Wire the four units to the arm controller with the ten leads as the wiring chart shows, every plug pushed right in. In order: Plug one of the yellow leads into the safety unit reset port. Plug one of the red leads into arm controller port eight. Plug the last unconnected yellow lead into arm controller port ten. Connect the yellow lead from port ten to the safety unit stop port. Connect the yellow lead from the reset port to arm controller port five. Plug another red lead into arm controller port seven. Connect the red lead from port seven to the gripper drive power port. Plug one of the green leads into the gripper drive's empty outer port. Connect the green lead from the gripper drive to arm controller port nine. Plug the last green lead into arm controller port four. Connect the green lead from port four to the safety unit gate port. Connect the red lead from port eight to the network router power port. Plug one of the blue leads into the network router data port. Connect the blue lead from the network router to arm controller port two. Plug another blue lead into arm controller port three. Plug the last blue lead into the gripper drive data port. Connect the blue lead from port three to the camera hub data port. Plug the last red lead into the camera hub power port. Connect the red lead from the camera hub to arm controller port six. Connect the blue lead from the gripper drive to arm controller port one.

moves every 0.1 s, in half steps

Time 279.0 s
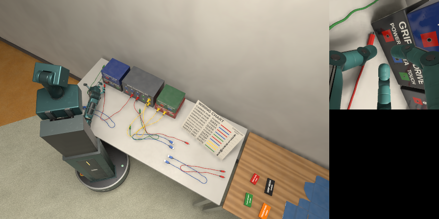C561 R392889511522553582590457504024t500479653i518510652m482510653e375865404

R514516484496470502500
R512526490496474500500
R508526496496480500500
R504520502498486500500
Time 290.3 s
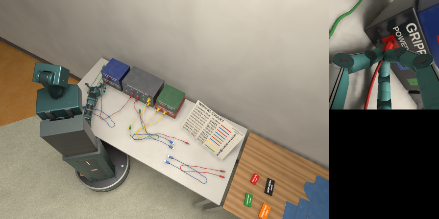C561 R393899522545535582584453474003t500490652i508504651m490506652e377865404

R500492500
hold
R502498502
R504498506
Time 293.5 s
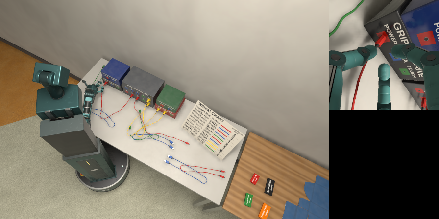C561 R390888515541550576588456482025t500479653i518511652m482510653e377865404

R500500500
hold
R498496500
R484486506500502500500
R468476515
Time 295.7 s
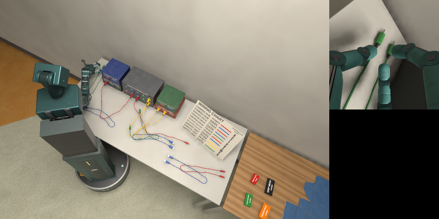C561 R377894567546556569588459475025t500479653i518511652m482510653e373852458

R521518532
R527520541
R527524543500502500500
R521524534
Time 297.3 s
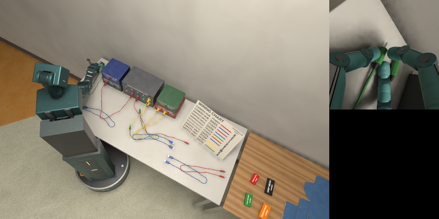C561 R384904579547555569587459474013t500485652i512507652m486508652e375837475

Rt500507496i491495494m511494494
hold
Rt500507497i495497497
hold
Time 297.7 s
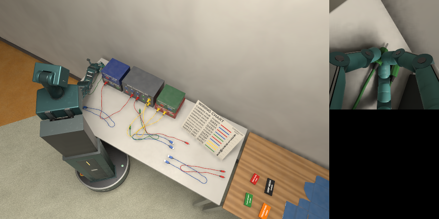C561 R384904579546555569587459474006t500486651i504502647m488507651e375837475

R500498498
R500486496
R498476496t500506497i501501501m508495496
R498472494t500503498i505503503m504498498
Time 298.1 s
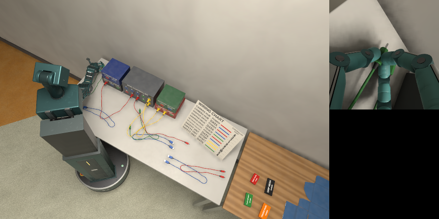C561 R384901578546556569587459475005t500485652i504502647m488507651e375840472

R498472496t500503499i506503504m503498499
R498474496t500503499m503498499
R498482496m503498499
R498492498
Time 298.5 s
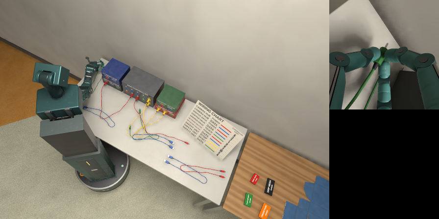C561 R384896577546556569587459475010t500485652i509505650m487508652e375843469

hold
hold
R500482500506500496500
R500460498512500492500
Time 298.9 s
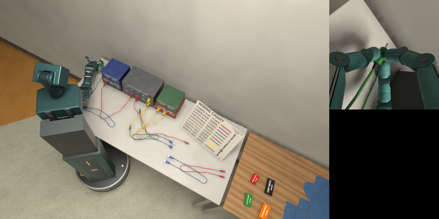C561 R384895578547554570587458474010t500485652i509505650m487508652e375844468

R500440496518502488500
R500424494524504483500
R500412492530504481500
R502406492532504479500t500504498i499499499m505497498
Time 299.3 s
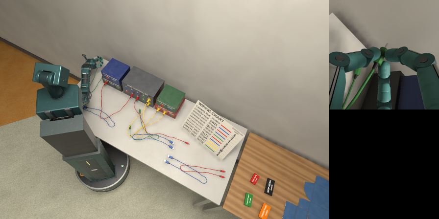C561 R384876576554533577581454463010t500485652i509505650m487508652e373850461

R500402492532504479500t500505498i497499498m506496497
R498398490530504479500t500504498i499499499m505497498
R496398488528504479500t500505498i498499499m506496497
R494398488528506479500t500506497i498499499m507495496
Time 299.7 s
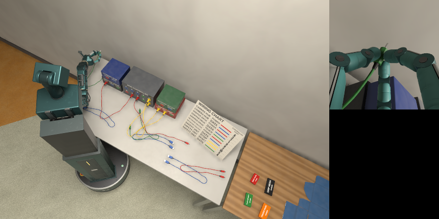C561 R384853574560508580572451451008t500485652i507504649m487507652e371853456

R494396486526506481500t500507497i497498499m508495496
R492396484524506481500t500506497i499499499m507496496
R492398480522508484500t500503499i503502502m503498499
R492400480522508486500t500502499m502498499
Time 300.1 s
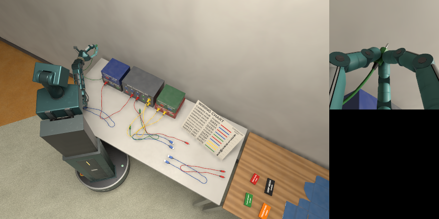C561 R382830570563486576563452439008t500485652i507504649m487507652e369853455

R494408480520506488500m502498499
R494414482518506490500m503498499
R492422482514506492500m503497498
R492426482514506494500
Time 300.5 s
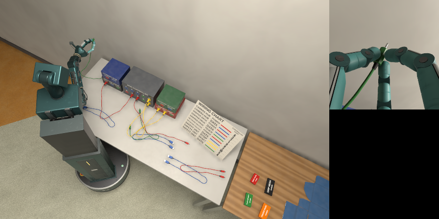C561 R380813567564474572558455432010t500485652i509505650m487508652e367852457

R492428484514506494500
R492428484512506494500t500504499m504497499
R492428482512506494500
R492430482510506494500
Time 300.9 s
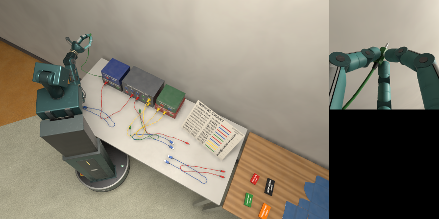C561 R379795562566463565552460425010t500485652i509505650m487508653e364849460

R492428482510506494500
R490428482510506494500
R490428482510506496500
R490428480510506496500
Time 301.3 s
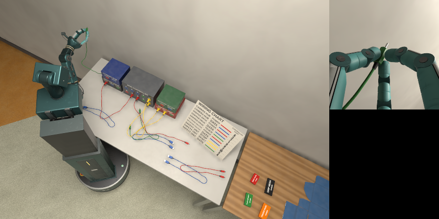C561 R376779558567457560547463420010t500485652i509505650m487508653e361845464

R490428478510506496500
R490428478508508496500
R489430474508508496500
R491432472508508496500
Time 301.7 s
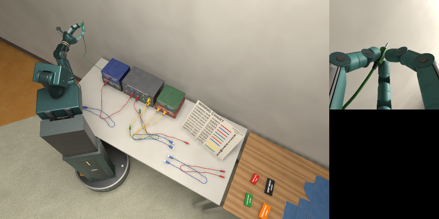C561 R374766553569451554543467416010t500485652i509505650m487508653e356839469

R493434466510508496500
R493436462510508498500
R493440456508510498500
R493446448508510496500
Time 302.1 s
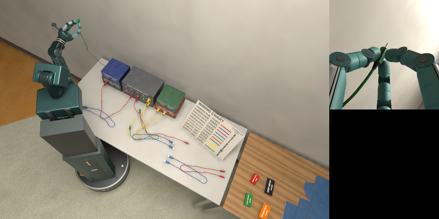C561 R373750543571446545535472411010t500485652i509505650m487508653e351834472

R493454442510510496500
R495464436510510496500
R494472432508508496500
R494480428506508496500
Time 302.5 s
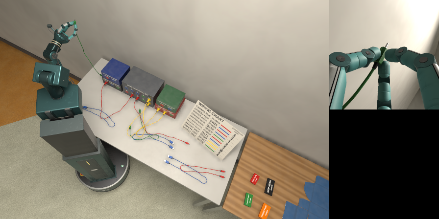C561 R372743529572441537529476407010t500485652i509505650m487508653e347834471

R492486426506508498500
R490490426504506498500
R488490426500506500500t500504498i499499499m505496497
R486490426498506504500m505496497
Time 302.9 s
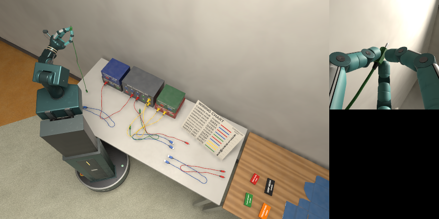C561 R369740513573440534525477406010t500485652i508505650m487507652e341835466

R486492430496506508500t500505498i498499499m506496497
R487492436492504510500t500506497i498499499m506495496
R489494452492504510500t500507497i497498499m507495496
R491496470494502508500t500507496i496498498m509494495
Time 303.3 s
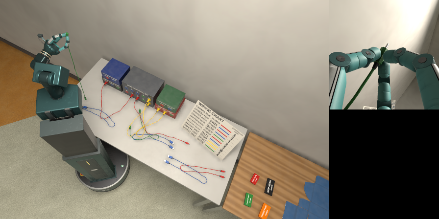C561 R367739501577447534524474406007t500486652i506503649m487507652e331832461

R496498488t500506497i498499499m507495496
R500498498t500504498i503502501m504497498
Rt500503499m503497498
Ri504502502m503497498
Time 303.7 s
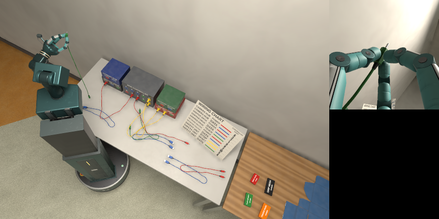C561 R367739500578448535524474407009t500485652i507504649m487508652e328830460

Rm504497498
R500500500498500500500m504497498
R500500500
hold
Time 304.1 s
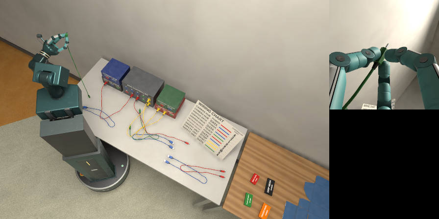C561 R366739500578448535524473407010t500485652i509505650m487508652e328830461

hold
hold
hold
hold
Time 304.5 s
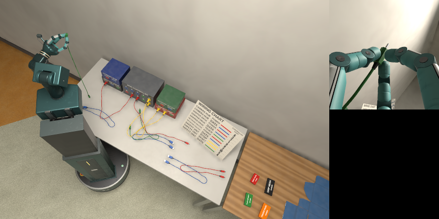C561 R366739500578448535524473407010t500485652i509505650m487508652e328830460

hold
R506502492498504500500
R514504486496508500500m503497498
R516506482494510500500m503497499
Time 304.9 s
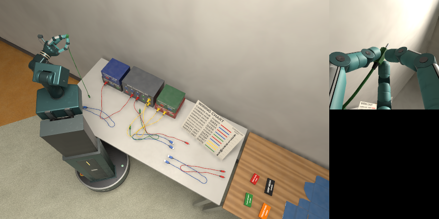C561 R368740498579449534521471407010t500485652i509505650m487508652e328830460

R518508482494512500500m503497499
R518508482494512500500m503497499
R518510482494512500500
R516510484496512500500
